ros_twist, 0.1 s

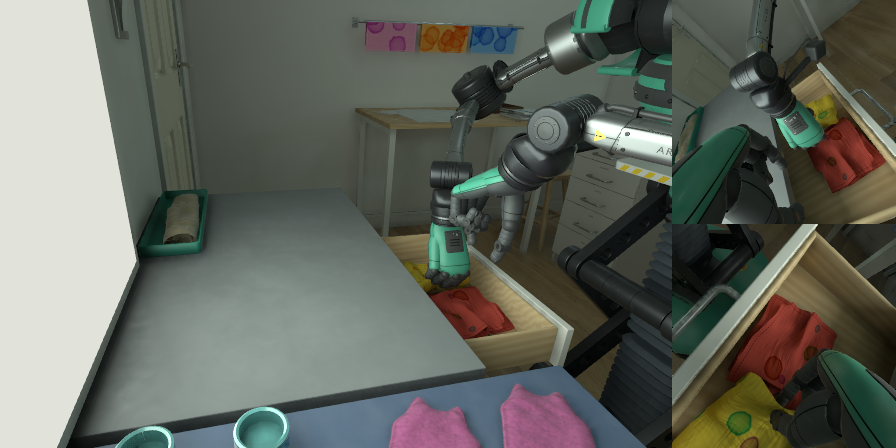R 352 -196 669, -1 -51 -86, 1 86 -51, 0, tips 15 37 123, 17 54 124, 7 45 63, -10 43 56, -22 42 51. L 386 -33 829, 0 0 -100, -10 99 0, 26, tips 15 -19 124, 15 -75 125, 6 -43 75, -10 -40 67, -21 -39 60. Base. Camera 731 447 1089, -22 -89 -39, -97 23 2

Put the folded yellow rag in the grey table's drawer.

right_twist: {linear: {x: -0.001, y: 0.007, z: 0.000}, angular: {x: -0.04, y: -0.03, z: 0.00}}
right_gripper: {position: 0.000}
right_thumb: {thumb_x: 0.000, thumb_y: 0.000, thumb_z: 0.000}
right_index: {index_x: 0.000, index_y: 0.000, index_z: 0.000}
right_middle: {middle_x: 0.000, middle_y: 0.000, middle_z: 0.000}
right_ring: {ring_x: 0.000, ring_y: 0.000, ring_z: 0.000}
right_little: {little_x: 0.000, little_y: 0.000, little_z: 0.000}
left_twist: {linear: {x: 0.000, y: 0.000, z: 0.000}, angular: {x: 0.00, y: 0.00, z: 0.00}}
left_gripper: {position: 0.025}
left_thumb: {thumb_x: 0.000, thumb_y: 0.000, thumb_z: 0.000}
left_index: {index_x: 0.000, index_y: 0.000, index_z: 0.000}
left_middle: {middle_x: 0.000, middle_y: 0.000, middle_z: 0.000}
left_ring: {ring_x: 0.000, ring_y: 0.000, ring_z: 0.000}
left_little: {little_x: 0.000, little_y: 0.000, little_z: 0.000}
cmd_vel: {linear: {x: 0.000, y: 0.000}, angular: {z: 0.00}}
